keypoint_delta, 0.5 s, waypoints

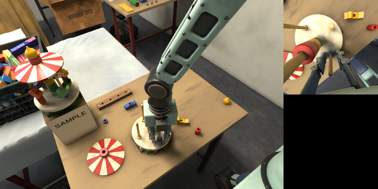R 23 582 306, 0 100 0, 100 0 4, 33. Base. Camera 656, -5 75 66, 100 7 0

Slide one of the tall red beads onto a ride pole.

R505395502502500499502500499
